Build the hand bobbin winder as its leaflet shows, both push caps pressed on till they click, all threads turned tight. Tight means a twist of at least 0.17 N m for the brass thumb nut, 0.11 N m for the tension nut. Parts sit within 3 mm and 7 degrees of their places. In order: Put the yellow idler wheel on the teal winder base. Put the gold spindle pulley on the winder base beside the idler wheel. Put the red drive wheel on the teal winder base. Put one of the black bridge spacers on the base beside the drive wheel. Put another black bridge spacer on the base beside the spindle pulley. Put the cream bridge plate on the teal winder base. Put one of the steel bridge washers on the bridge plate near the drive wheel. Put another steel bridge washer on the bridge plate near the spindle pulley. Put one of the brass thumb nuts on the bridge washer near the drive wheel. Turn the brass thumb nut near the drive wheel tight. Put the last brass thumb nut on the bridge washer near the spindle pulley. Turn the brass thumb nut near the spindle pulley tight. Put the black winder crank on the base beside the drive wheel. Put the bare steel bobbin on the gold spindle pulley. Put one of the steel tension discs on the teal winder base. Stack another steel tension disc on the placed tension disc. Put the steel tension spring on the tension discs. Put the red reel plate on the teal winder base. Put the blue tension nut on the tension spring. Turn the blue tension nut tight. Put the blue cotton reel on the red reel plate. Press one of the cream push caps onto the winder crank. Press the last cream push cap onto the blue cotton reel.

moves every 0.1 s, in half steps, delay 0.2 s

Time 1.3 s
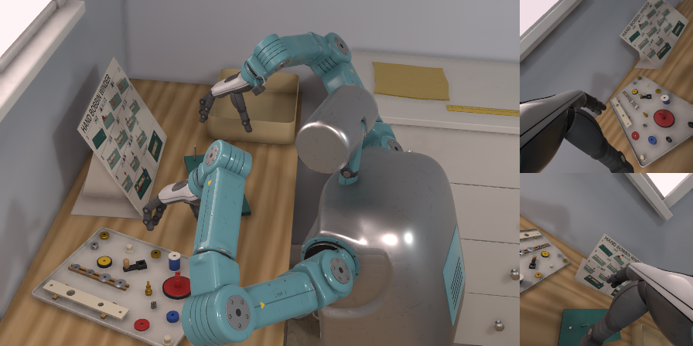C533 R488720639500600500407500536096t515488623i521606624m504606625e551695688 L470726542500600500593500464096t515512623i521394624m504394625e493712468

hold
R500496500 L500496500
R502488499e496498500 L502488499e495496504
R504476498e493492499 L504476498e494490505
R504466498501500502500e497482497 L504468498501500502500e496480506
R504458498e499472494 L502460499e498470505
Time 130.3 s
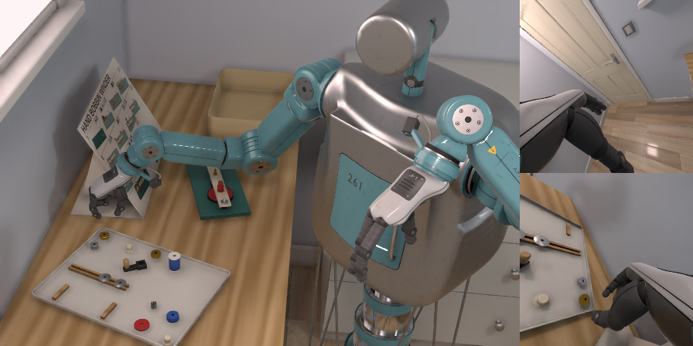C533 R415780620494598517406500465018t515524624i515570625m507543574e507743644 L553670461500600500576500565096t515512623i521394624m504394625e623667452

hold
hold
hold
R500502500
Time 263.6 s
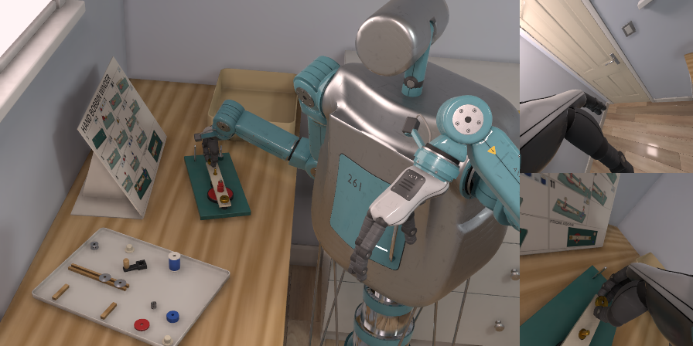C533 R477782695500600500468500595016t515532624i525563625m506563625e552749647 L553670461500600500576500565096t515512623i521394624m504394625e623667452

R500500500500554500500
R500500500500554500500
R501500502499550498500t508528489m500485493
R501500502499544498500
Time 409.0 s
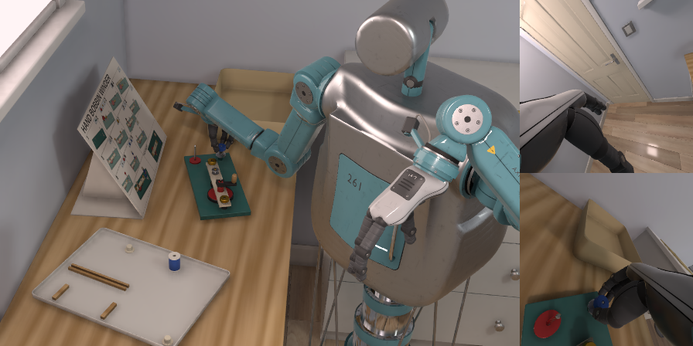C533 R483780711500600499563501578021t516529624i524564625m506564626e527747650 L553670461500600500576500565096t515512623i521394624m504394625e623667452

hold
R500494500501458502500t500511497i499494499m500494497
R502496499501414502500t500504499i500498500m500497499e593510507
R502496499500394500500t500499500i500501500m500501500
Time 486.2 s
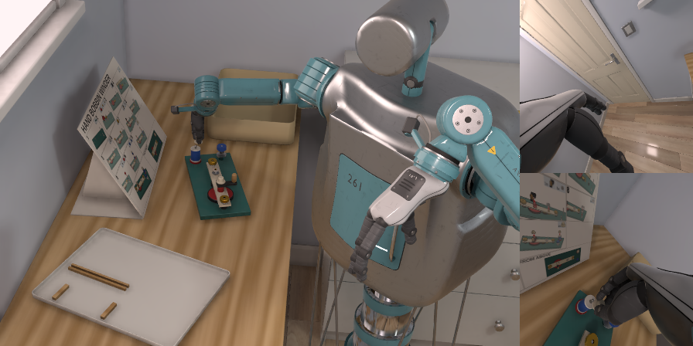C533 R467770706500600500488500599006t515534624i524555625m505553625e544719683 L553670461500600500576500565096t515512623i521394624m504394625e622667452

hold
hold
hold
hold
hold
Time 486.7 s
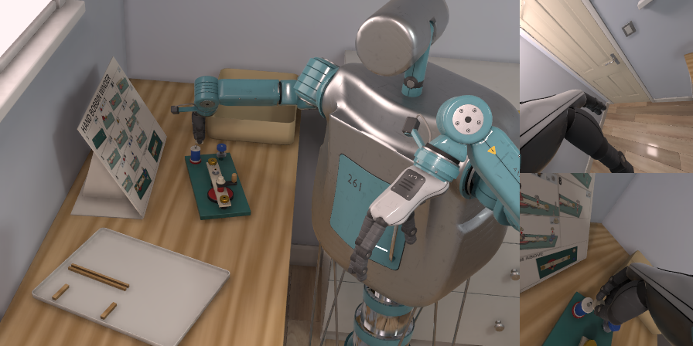C533 R467771707500600500489500599006t515534624i524555625m505553625e544719683 L553670461500600500576500565096t515512623i521394624m504394625e622667452

hold
R487510498502500495500
R476516498503500489500
R480512497
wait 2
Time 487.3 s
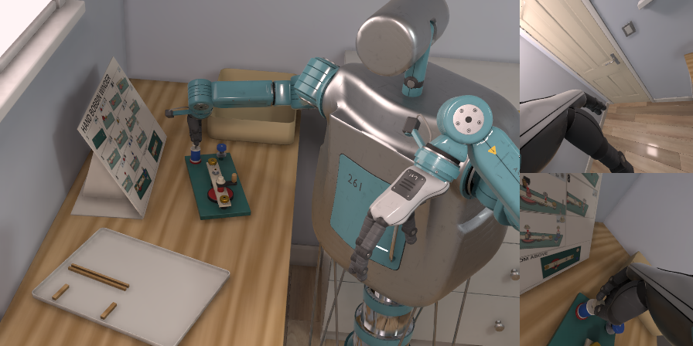C533 R464773707505600501489500599006t515534624i524555625m505553625e538719683 L553670461500600500576500565096t515512623i521394624m504394625e622667452

hold
hold
hold
hold
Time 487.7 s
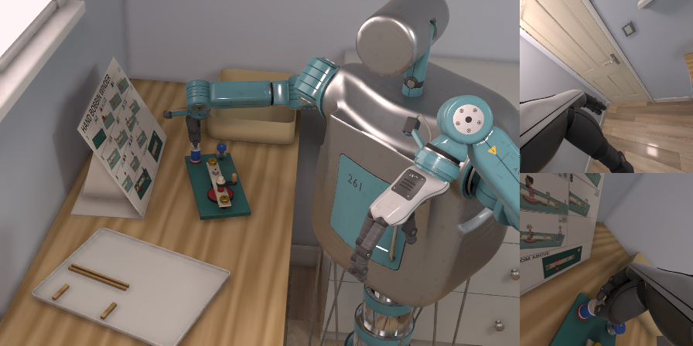C533 R464773707505600501489500599006t515534624i524555625m505553625e538719683 L553670461500600500576500565096t515512623i521394624m504394625e622667452

hold
R501504502499500498500
R503508505
R502512503
R501512502
R500508500
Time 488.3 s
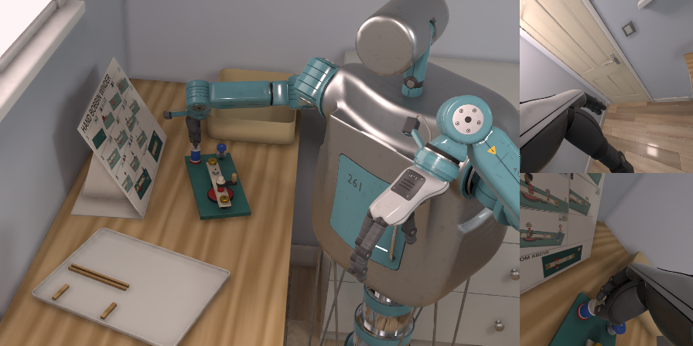C533 R464774707506600500489500599006t515534624i524555625m505553625e538719683 L553670461500600500576500565096t515512623i521394624m504394625e622667452

hold
hold
hold
R500504500
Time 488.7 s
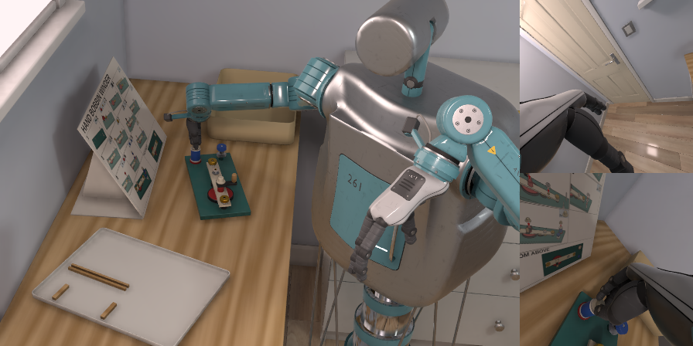C533 R465776707506600501489500599006t515534624i524555625m505553625e538720682 L553670461500600500576500565096t515512623i521394624m504394625e622667452

R500508500
R500510500
R500512500
R500514500
R500516500
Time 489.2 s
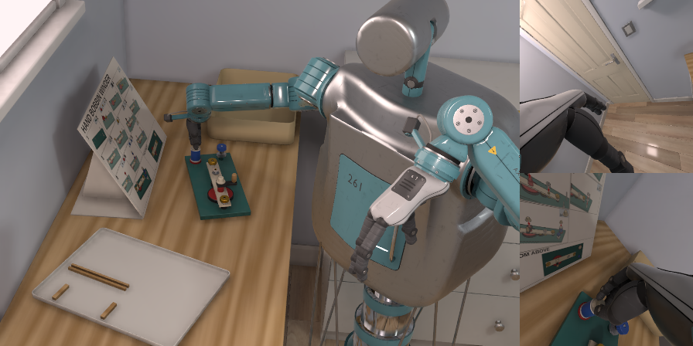C533 R465776707505600501489500599005t515533624i524554625m505553624e538720682 L553670461500600500576500565096t515512623i521394624m504394625e622667452

hold
R502514499
R502510499
R500504500
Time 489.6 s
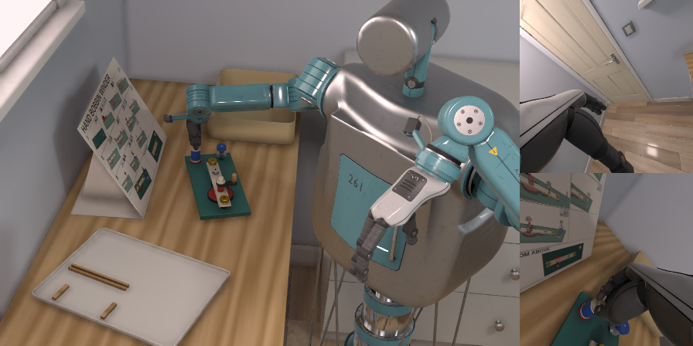C533 R464776707505600501489499599005t515533624i524554625m505553624e538720682 L553670461500600500576500565096t515512623i521394624m504394625e622667452

R500500500
R500496500
hold
hold
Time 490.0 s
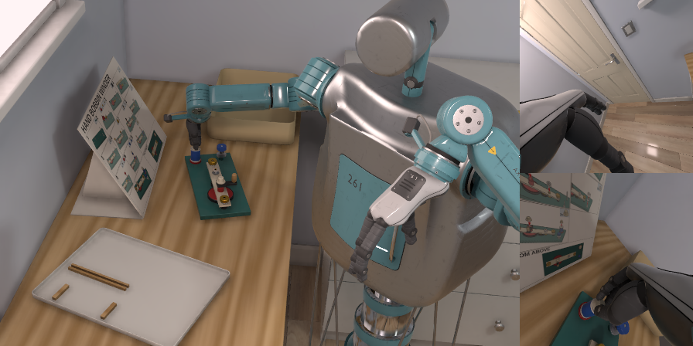C533 R465776707506600501489500599006t515533624i524554625m505553625e538720682 L553670461500600500576500565096t515512623i521394624m504394625e622667452

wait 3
Rt500508498i499496499m500496498
Rt500501500i500500501m500499500
Rt500499500i500501500m500501500
Rt500499500i500502500m500502500
Rt500498499i500503499m500502499
Rt500498499m500503499
Rt500495500i500507500m500509500
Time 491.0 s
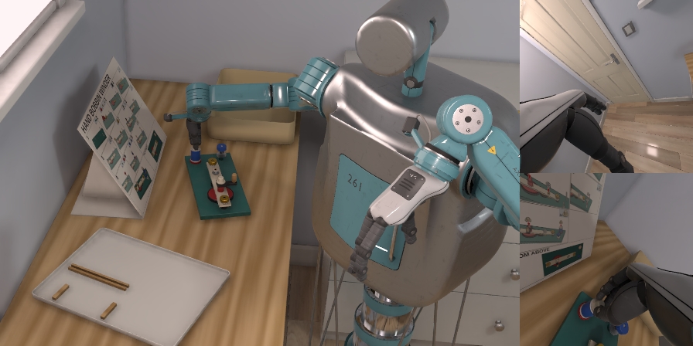C533 R465776707506600501489500599010t515531625i524557625m505555625e538720682 L553670461500600500576500565096t515512623i521394624m504394625e622667452

Rt500497500
Rt500499501m501506501
Rt500502500i500502500
R502486499t500502500
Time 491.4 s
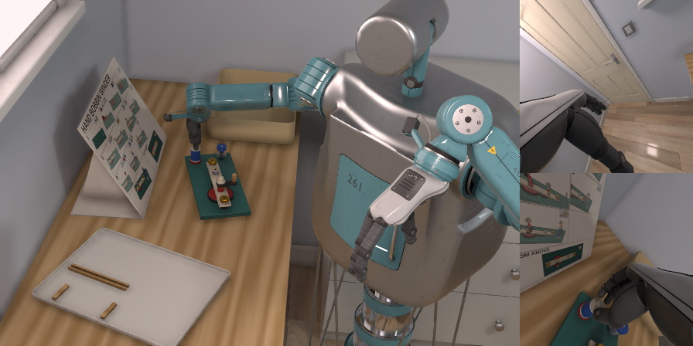C533 R464776707506600501489500599020t515527624i524562625m505562625e538720682 L553670461500600500576500565096t515512623i521394624m504394625e622667452

R504462500
R511446499t500499500i500502500m500502500e511478512
R521442497t500498500e521476513
R534446495t500495500i500505500m500505500
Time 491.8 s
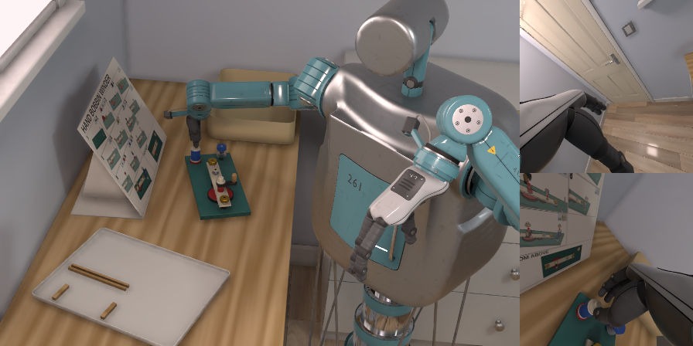C533 R465771707506600501489500599020t515529624i524564625m506564625e540718683 L553670461500600500576500565096t515512623i521394624m504394625e623667452

R544454493t500496500
R549460493t500496500i500505500m500505500
R552462494t500496500i500504500
R552460494t500495500i500504500m500504500
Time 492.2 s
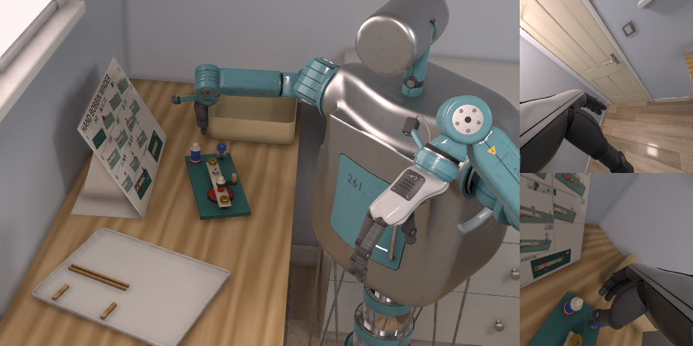C533 R473760706505600501489500599029t515525624i524569625m506569625e548715685 L553670461500600500576500565096t515512623i521394624m504394625e623667452

R552460494i500504500m500504500
R552462494t500496500i500504500m500504500
R552462494t500496500i500504500m500504500e543500487
R549462493t500496500i500504500m500504500e539510483
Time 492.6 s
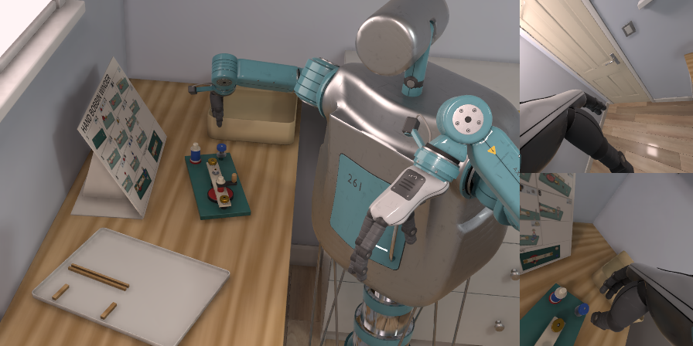C533 R482752705505600501488500599037t515521624i524573625m506573625e555713684 L553670461500600500576500565096t515512623i521394624m504394625e623667452

R544466493t500495500i500504500m500504500
R532478496
R515490498
hold
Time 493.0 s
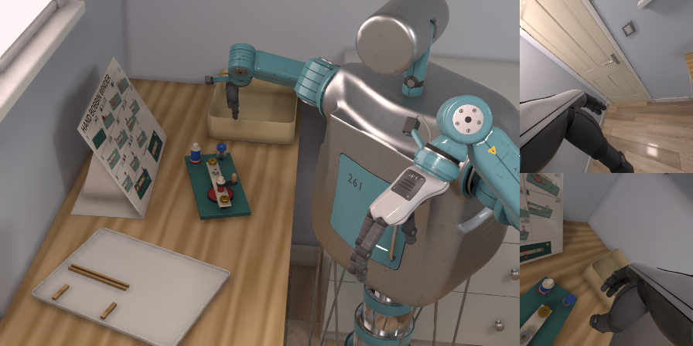C533 R493744703505600501489500599048t515516624i524578625m507578626e565714681 L553670461500600500576500565096t515512623i521394624m504394625e623667452

hold
hold
hold
hold
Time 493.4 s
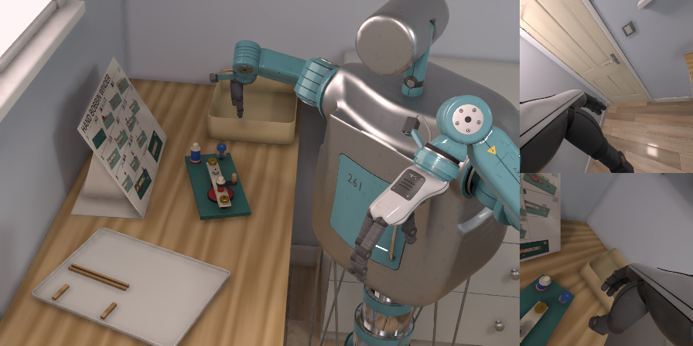C533 R494743703506600500489500599050t515514624i524579625m507579626e566713681 L553670461500600500576500565096t515512623i521394624m504394625e623667452

hold
hold
hold
hold
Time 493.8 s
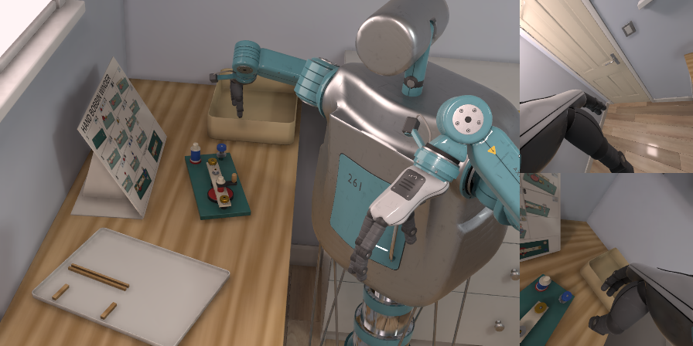C533 R494743703506600500489500599050t515514624i524579625m507579626e566713681 L553670461500600500576500565096t515512623i521394624m504394625e623667452

hold
hold
hold
hold
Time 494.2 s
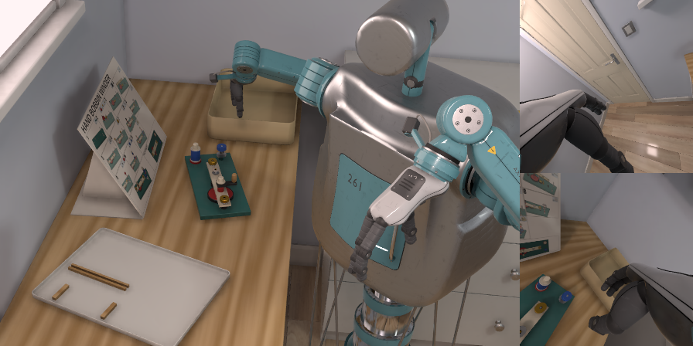C533 R494743703506600500489500599050t515514624i524579625m507579626e566713681 L553670461500600500576500565096t515512623i521394624m504394625e623667452

done
